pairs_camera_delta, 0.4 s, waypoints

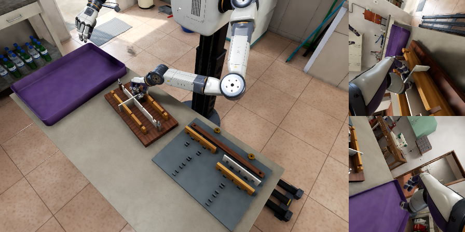R -435 -388 1062, -40 72 57, -12 57 -81, 37, tips 15 21 124, 24 72 125, 6 73 125, -10 40 66, -21 39 60. L -191 -108 1115, -38 75 54, 61 64 -46, 14, tips 14 -32 124, 24 -61 125, 7 -61 125, -10 -41 57, -22 -41 53. Base. Camera 905, -1 -60 -80

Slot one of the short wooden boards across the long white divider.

R: position x=+0 y=+0 z=+0 grip=+1 thumb thumb_x=+0 thumb_y=+0 thumb_z=+0 index index_x=+0 index_y=+0 index_z=+0 middle middle_x=+0 middle_y=-1 middle_z=+0 ring ring_x=+0 ring_y=+0 ring_z=+0 little little_x=+1 little_y=+0 little_z=-1 | L: position x=+25 y=-7 z=-50 rotation rx=-0.1 ry=-5.3 rz=-7.8 grip=+13 thumb thumb_x=+0 thumb_y=+6 thumb_z=+0 index index_x=+0 index_y=-6 index_z=+0 middle middle_x=-1 middle_y=-6 middle_z=+0 ring ring_x=+0 ring_y=+1 ring_z=+5 little little_x=+1 little_y=+2 little_z=+6 | base forward=+0 left=+0 turn_left=+0.0
